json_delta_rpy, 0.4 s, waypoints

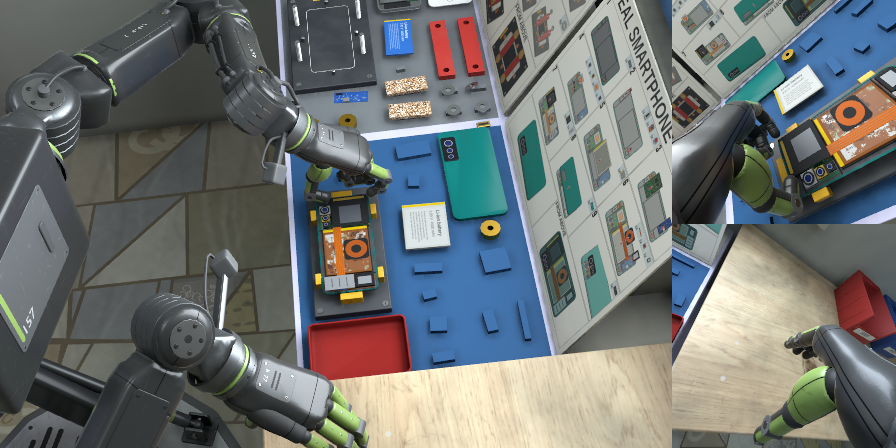R 491 -155 175, 0 0 -100, 100 0 0, 96, tips 15 -12 123, 21 106 124, 4 106 125, -13 107 122, -28 104 102. L 440 278 28, 0 0 -100, -96 -27 0, 32, tips 15 -14 109, 15 -80 109, 6 -43 75, -10 -40 66, -22 -38 60. Base. Camera 740 -680 1264, -20 58 -79, 97 20 -9

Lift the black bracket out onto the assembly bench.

{"right": {"position": {"x": 0.2, "y": 0.1, "z": 0.0}, "rotation": {"roll": -0.1, "pitch": -0.1, "yaw": 0.0}}, "left": {"position": {"x": 0.0, "y": 0.4, "z": -6.3}, "grip": 0.31, "thumb": {"thumb_x": 1.1, "thumb_y": -0.9, "thumb_z": -0.8}, "index": {"index_x": 0.2, "index_y": -0.1, "index_z": -0.5}, "middle": {"middle_x": 0.0, "middle_y": -0.5, "middle_z": -0.2}, "ring": {"ring_x": 0.0, "ring_y": -0.1, "ring_z": 0.2}, "little": {"little_x": 0.2, "little_y": 0.0, "little_z": 0.0}}, "base": {"forward": 0.1, "left": 0.2, "turn_left": 0.0}}
